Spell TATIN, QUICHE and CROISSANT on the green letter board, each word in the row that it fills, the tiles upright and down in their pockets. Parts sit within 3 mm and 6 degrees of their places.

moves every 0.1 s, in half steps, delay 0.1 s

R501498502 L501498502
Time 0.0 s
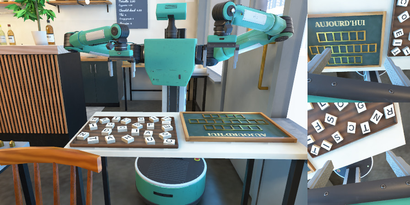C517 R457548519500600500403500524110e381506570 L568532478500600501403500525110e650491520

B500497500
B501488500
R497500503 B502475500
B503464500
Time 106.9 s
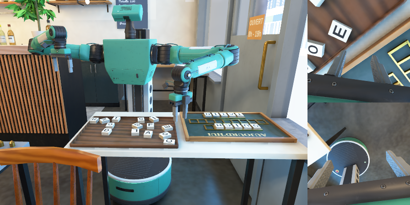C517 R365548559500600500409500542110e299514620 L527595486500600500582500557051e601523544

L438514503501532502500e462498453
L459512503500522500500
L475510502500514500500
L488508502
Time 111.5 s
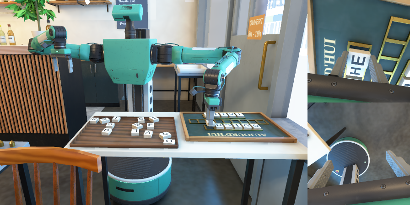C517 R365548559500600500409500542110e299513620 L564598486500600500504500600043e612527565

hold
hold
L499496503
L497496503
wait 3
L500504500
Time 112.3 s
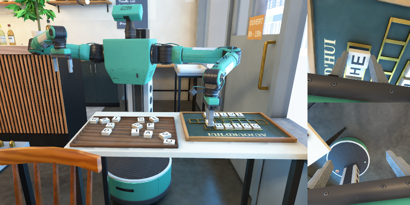C517 R365548559500600500409500542110e299513620 L564598486500600500504500600043e612527565

L502510499500498500500
L502514499
L501516502
L499514503
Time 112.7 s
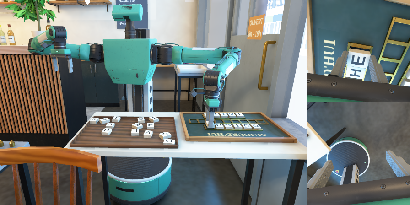C517 R365548559500600500409500542110e299513620 L564601485500600500503500600043e611527564

L499510503
L501506502
hold
hold
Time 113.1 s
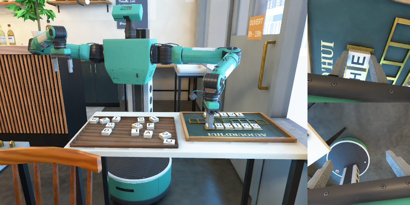C517 R365548559500600500409500542110e299513620 L564603485500600500503500600043e611527564

L501500502500500500510
L501500502500500500508
hold
L499498503
L499490503
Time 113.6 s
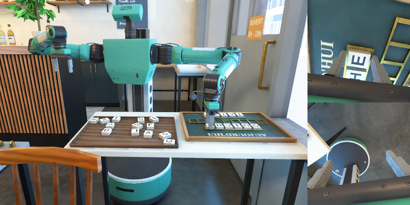C517 R365548559500600500409500542110e299513620 L565603485500600500503500600051e611527564

L499474503
L496466499498498501500
L490470495500492500500
L479476486500484500500
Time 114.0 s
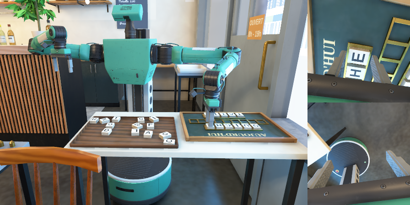C517 R365548559500600500409500542110e299513620 L564599485500600500503500600051e611527564

Re500500500 L465480475500472500500e483488461
L451484465500462500500
L440486456500452500500
L435494454500448500500
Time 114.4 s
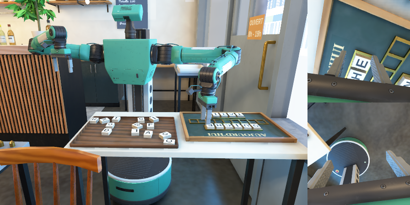C517 R365548559500600500409500542110e299513620 L557595480500600500482500598051e608525557

L432496452500446500500
L432496452498446501500e452488429
L432498452498446501500e448488430
L432496452500446500500e445492432
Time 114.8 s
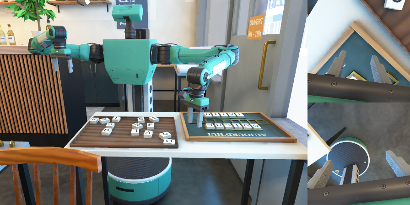C517 R365548559500600500409500542110e299513620 L540594467500600500440500580051e596522538

Re500506494 L435498454500446500500e443492440
L434500452498446501500
L434504452498448501500
L438508457499452503500
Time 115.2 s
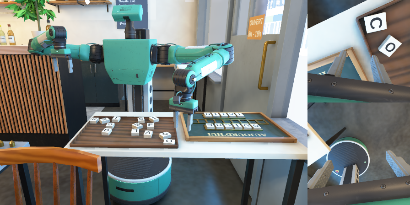C517 R365548559500600500409500542110e299514620 L527595458501600500415500553051e586521528

L451514465499460503500
L465514475500470500500
L479512486499482498500
L489508493500492500500
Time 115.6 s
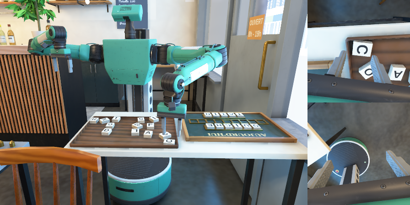C517 R365548559500600500409500542110e299514620 L516598450500600500403500524051e575522519

L497502499498496501500
hold
hold
hold
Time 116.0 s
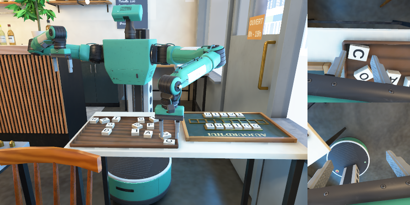C517 R365548559500600500409500542110e299514620 L514599449501600500402501520051e574523518

hold
hold
L503498501
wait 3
L501508502500502500500
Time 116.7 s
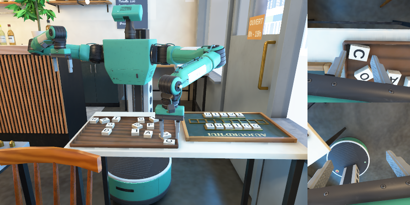C517 R365548559500600500409500542110e299514620 L514599448500600500402501520051e574523518

L499518503e489504491
L499522503e489506491
L501520502e492506494
L501512502e494508495
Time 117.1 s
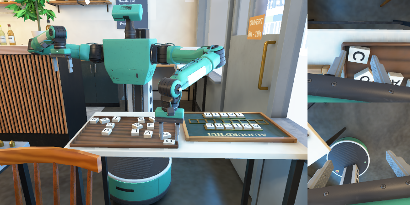C517 R365548559500600500409500542110e298513620 L514602448501600500402501521051e573523517

L501502502500500500484e494506495
hold
hold
hold
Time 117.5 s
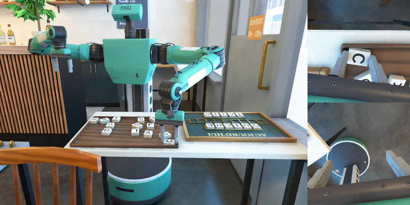C517 R365548559500600500409500542110e298513620 L514604449501600500402501521043e573524517

L501496502500500500491
L501482502
L501464502
L509458508500496500500
L521462512500492500500
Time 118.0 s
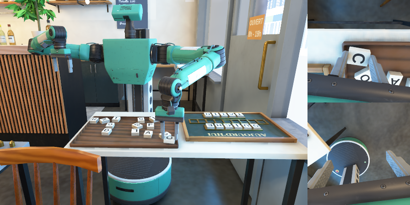C517 R365548559500600500409500542110e298513620 L514599449501600500402501520043e574523517

L544470520500484500500
L564476530500474500500
L584484540500466500500e558492551
L596488545501462502500e564492562
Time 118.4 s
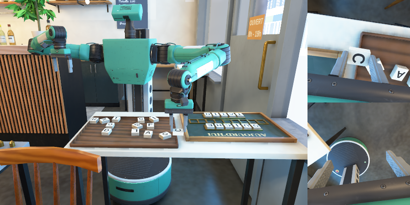C517 R365548559500600500409500542110e298513620 L526594454501600500400501505043e582521524

L603492547501458502500
L601496548502458499500
L601500548502458499500
L601498546500458500500
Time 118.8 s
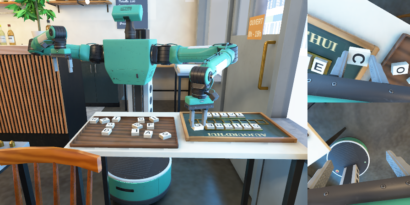C517 R365548559500600500409500542110e299514620 L548593464500600500404500473043e597521539

L601498548500458500500
L599498548500460500500
L599498548502460499500
L601498548502458499500
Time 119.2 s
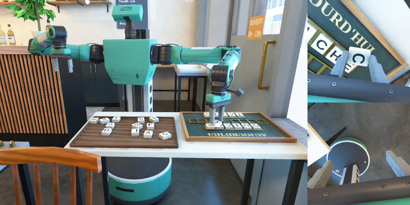C517 R365548559500600500409500542110e299514620 L574592475500600501420500440043e610525560

L601500546499458498500
L601498548499458498500
L599498548500460500500
L599498546500460500500
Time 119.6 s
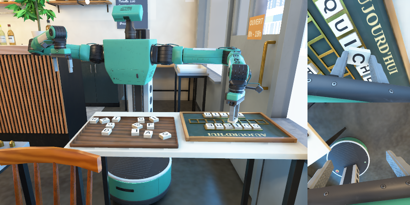C517 R365548559500600500409500542110e299514620 L594593484500600500440500420043e614528572

L601498546500458500500
L601498548500458500500e507516548
L599502548500460500500e506518544
L594508546501460497500e503514537
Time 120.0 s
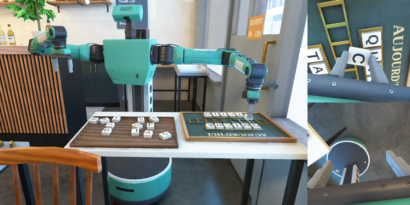C517 R365548559500600500409500542110e299514620 L620593494499600500472500404043e617532587

L582512541501464497500
L565514532500474500500
L545514521500482500500
L525510513499490498500
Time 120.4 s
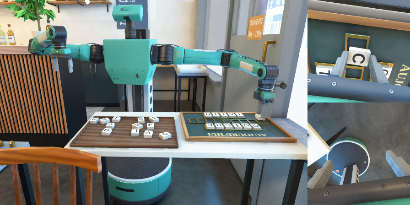C517 R365548559500600500409500542110e299514620 L634596501499600501492501400043e618533592

L509504508499496498500
L501500504
hold
hold
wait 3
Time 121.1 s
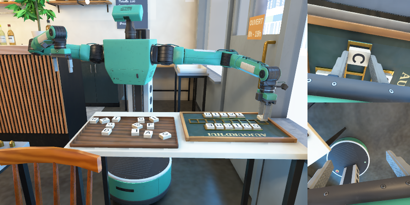C517 R365548559500600500409500542110e299514620 L636598502500600501495501400043e618533592

L496496501
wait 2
L499496503
hold
L499500503
L499504504500498500500
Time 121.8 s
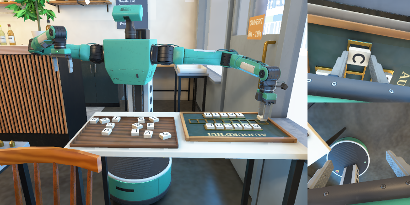C517 R365548559500600500409500542110e299514620 L636598502500600501495501400043e618533592

L501510504
L501514502
L499514503
L499510503
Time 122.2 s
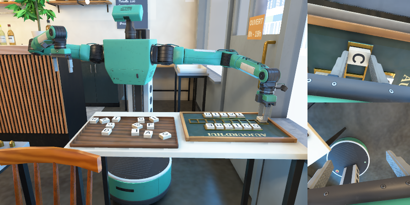C517 R365548559500600500409500542110e299514620 L636600502500600501496501400043e618533592

L499506503
hold
hold
L499498503500500500510
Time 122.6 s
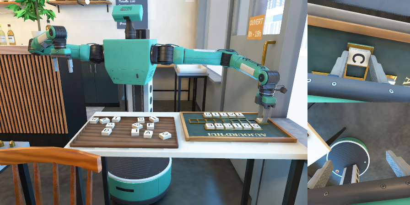C517 R365548559500600500409500542110e299514620 L636602502500600501496501400043e618532592

L499498503500500500508
hold
L498498501
L498494501
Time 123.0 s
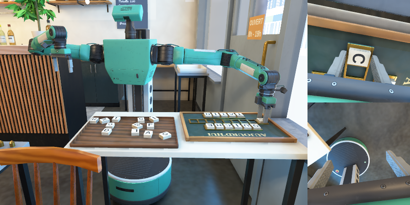C517 R365548559500600500409500542110e299514620 L636602502500600501496501400051e618532592

L499482503
L497470503
L488468502500504500500
L473474502500510500500
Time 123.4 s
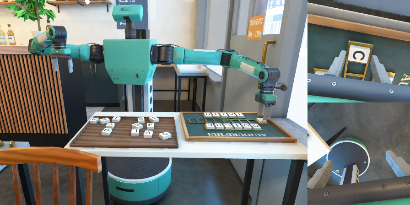C517 R365548559500600500409500542110e299514620 L636598502500600501496501400051e618532592

L451482503500520500500
L428486504500530500500e500508513
L405488505500540500500e500508513
L388490504500548500500e500504506
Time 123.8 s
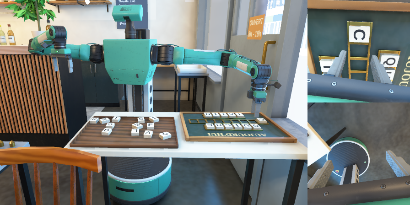C517 R365548559500600500409500542110e299514620 L620595503500600501473501404051e618534595

L384494505500548500500
L382496504500548500500
L382498504501550502500
L382498504501550502500
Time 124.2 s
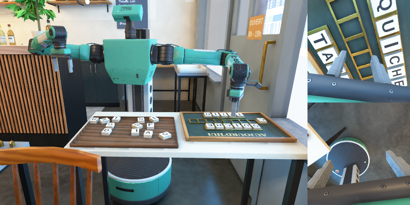C517 R365548559500600500409500542110e299514620 L594594504501600501439501421051e618532593

L382498504501550502500e497496463
L382498504500548500500
L382498504500548500500
L382500506501550502500
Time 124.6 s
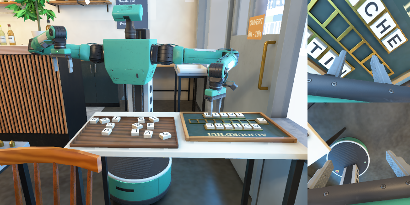C517 R365548559500600500409500542110e299514620 L571594504501600500417501445051e617531587

L384498505501548502500
L382498504501548502500
L382498504500550500500
L382498504500550500500
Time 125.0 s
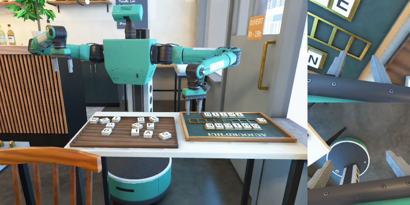C517 R365548559500600500409500542110e299514620 L545594506501600501402501480051e614527571

L384498505501548502500e455478403
L384498505501548502500
L384496505498548501500
L384498503498548501500
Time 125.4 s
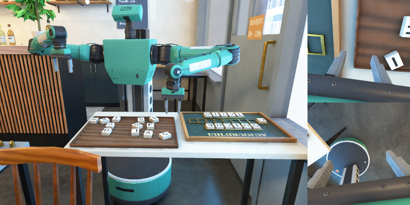C517 R365548559500600500409500542110e299514620 L519594507501600500402501518051e603523548

L384498503501550502500e413482400
L384498505501548502500e407482406
L384498505500548500500e405488413
L384498505500550500500e394492418
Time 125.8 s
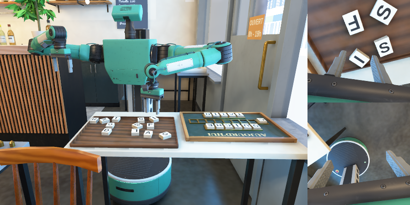C517 R365548559500600500409500542110e299514620 L490594508501600500418501557051e579518522

L384498505501548502500e393496429
L384498505499548503500e390494438
L386498505498548501500
L386498505500548500500
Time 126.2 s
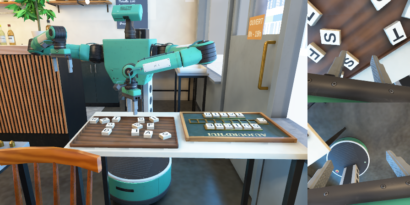C517 R365548559500600500409500542110e299514620 L467594509501600500441501581051e560517510

L386498505501548502500
L386498505499548503500e387504473
L386502505498550501500e385502480
L391506505500548500500e387512488
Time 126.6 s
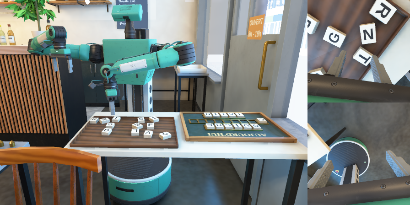C517 R365548559500600500409500542110e299514620 L438595510501600500481501598051e527518501

L405512505501540502500e406518494
L427514502499530503500
L452514501499522503500
L473512502501512502500
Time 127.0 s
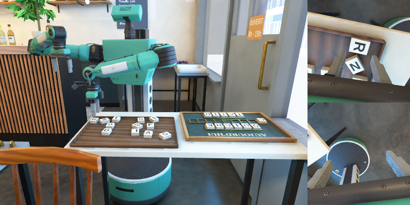C517 R364548559500600500409500542110e299514620 L421597511501600500504500600051e513521501

L490506501
hold
hold
hold
L503498501500502500500
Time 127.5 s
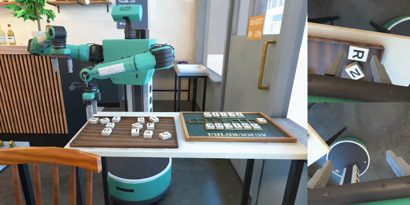C517 R365548559500600500409500542110e299514620 L418599511500600500508500600051e509523501

L503500501
L504512501
L506522500500498500500
L506526500
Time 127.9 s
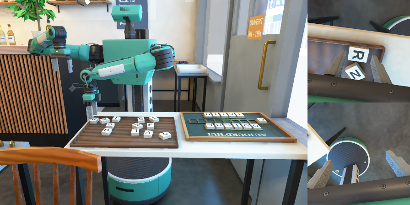C517 R365548559500600500409500542110e299514620 L419601510500600500508500600051e509524501

L503524501
L503514501
L503504501498500501484
L503500501
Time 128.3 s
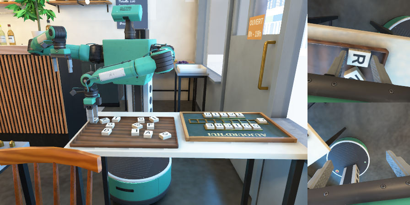C517 R365548559500600500409500542110e299514620 L419605510500600500508500600043e509526501

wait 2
L503496501500500500491
L503480501
L503464501e506476500
L513460502500496500500
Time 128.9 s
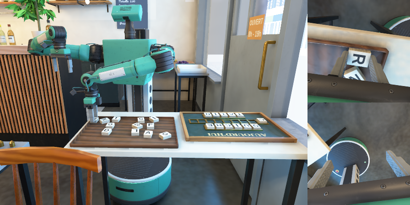C517 R365548559500600500409500542110e299514620 L419602510500600500508500600043e509524501

L528464502502488499500
L550468499501478502500
L575476499501468502500
L598482498500458500500e590484505
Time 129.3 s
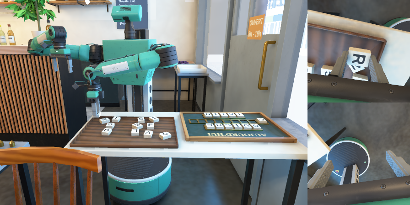C517 R364548559500600500409500542110e299514620 L425596510500600500498500600043e516520501

L613488498500452500500e607484512
L621494497502448499500e615492520
L621498499502448499500e614496529
L619498498501448497500
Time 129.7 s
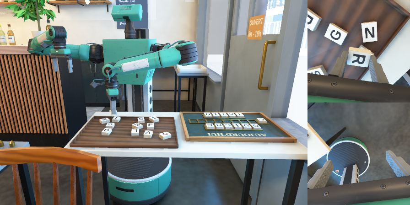C517 R365548559500600500409500542110e299514620 L452593509499600500458500591043e546517505

L619498498501448497500
L621498497500448500500
L621500497500448500500e612506563
L619500498500450500500e607504571
